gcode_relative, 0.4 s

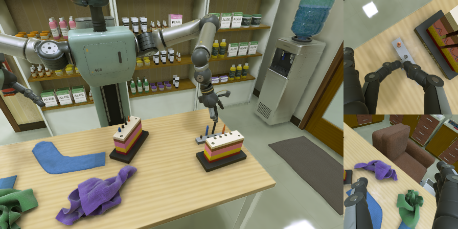R 479 -336 1163, 82 29 -50, 50 -79 36, 126, tips 0 -75 145, 23 74 147, 0 74 147, -23 74 147. L 529 417 917, 27 28 -92, 73 -68 1, 2, tips 0 13 145, 23 -89 140, 0 -7 147, -23 -90 139. Base. Camera 1118 -110 1481, -73 35 -58, 43 91 1

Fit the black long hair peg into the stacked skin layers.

T2 G91 G1 X31.4 Y-9.2 Z70.7 A0.5 B-0.2 C-11.3 S0.0
T2 M100 (index) 0.0 4.6 2.7
T2 M100 (ring) 0.0 7.7 4.6
